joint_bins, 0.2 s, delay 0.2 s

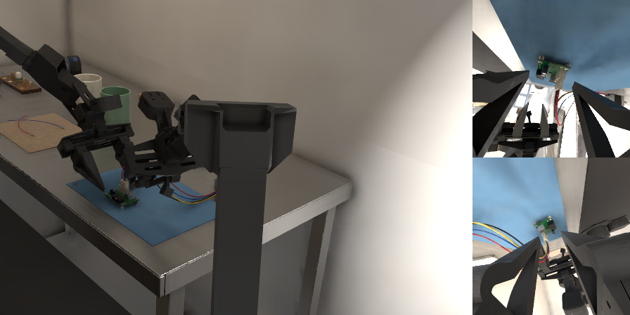R joints 53 12 101 43 40 -57, 294 -14 75, -3 69 -73, -99 9 12, 29. L joints 43 9 118 69 38 -101, 309 82 35, -2 -76 -65, 100 -3 0, 59. Camera -224 -704 520, 68 61 -41, 70 -71 9

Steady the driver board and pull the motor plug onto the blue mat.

128 130 127 130 128 126 112 129 130 127 130 126 127 229
